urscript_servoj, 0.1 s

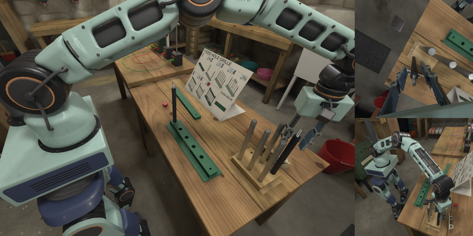R joints 15 63 -28 54 27 69 -82, 621 -300 216, 0 0 -100, -68 73 0, 45. Torso joints 444. Base. Camera 124 -415 621, 37 66 -65, 86 -50 -1
servoj([0.2596, 1.1007, -0.4878, 0.9346, 0.4638, 1.2028, -1.4239])
rq_move(171)
set_torso([0.444])
set_base([0.000, 0.000, 0.0000])

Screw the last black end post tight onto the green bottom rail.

servoj([0.2596, 1.0998, -0.4879, 0.9333, 0.4631, 1.2048, -1.4231])
rq_move(245)
